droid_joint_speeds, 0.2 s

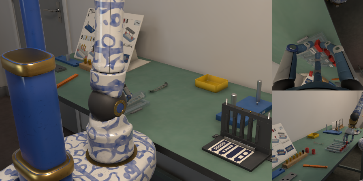R joints -4 8 51 141 -36 28 -34, 289 235 48, 24 5 -97, -48 87 -7, 25, tips 0 -22 147, 13 8 148, -21 12 148. Torso joints 497. Base. Camera -522 -790 663, 61 69 -40, 74 -67 -4

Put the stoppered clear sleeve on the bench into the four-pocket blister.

[0.00, -0.01, 0.01, 0.00, 0.02, 0.01, 0.00, 0.93, 0.000, 0.000, 0.000, 0.000, 0.000, 0.000, 0.000, 0.000, 0.000, 0.000, 0.000, 0.000, 0.00]
